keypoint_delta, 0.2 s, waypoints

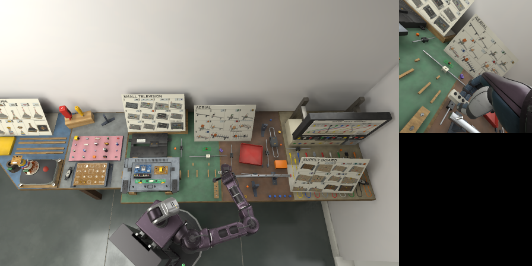R 170 1557 473, 1 100 0, 2 0 100, 11, tips 13 29 104, 19 52 105, 6 52 105, -9 36 47, -18 35 42. Base. Camera 2472, 1 90 43, 100 -1 0

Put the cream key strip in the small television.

R452499516504501511493501489t502518493i498490497m499491496r500499501l500500500 B500500500
